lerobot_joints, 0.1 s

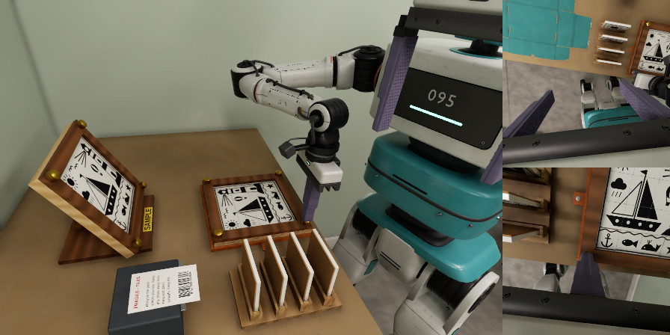R joints 78 40 -88 135 79 -93 112, 290 -125 916, 1 0 -100, -30 -95 0, 0. L joints 144 28 -105 96 138 -98 65, 355 105 1238, 0 0 -100, 0 -100 0, 128. Torso joints 390. Base. Camera 708 260 1391, -46 -71 -53, -85 52 5
{"right_j1.pos": 78.0, "right_j2.pos": 40.2, "right_j3.pos": -87.8, "right_j4.pos": 135.4, "right_j5.pos": 79.2, "right_j6.pos": -92.7, "right_j7.pos": 112.1, "right_grip.pos": 0, "left_j1.pos": 143.6, "left_j2.pos": 27.7, "left_j3.pos": -104.6, "left_j4.pos": 96.0, "left_j5.pos": 137.5, "left_j6.pos": -97.7, "left_j7.pos": 65.5, "left_grip.pos": 100, "t1.pos": 390.3, "forward.pos": 0.0, "left.pos": 0.0, "turn_left.pos": 0.0}

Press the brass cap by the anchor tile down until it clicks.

{"right_j1.pos": 77.8, "right_j2.pos": 40.3, "right_j3.pos": -87.8, "right_j4.pos": 135.0, "right_j5.pos": 79.4, "right_j6.pos": -92.6, "right_j7.pos": 111.7, "right_grip.pos": 0, "left_j1.pos": 143.5, "left_j2.pos": 27.4, "left_j3.pos": -104.6, "left_j4.pos": 95.3, "left_j5.pos": 137.6, "left_j6.pos": -98.1, "left_j7.pos": 65.2, "left_grip.pos": 100, "t1.pos": 388.2, "forward.pos": 0.1, "left.pos": 0.1, "turn_left.pos": 0.0}
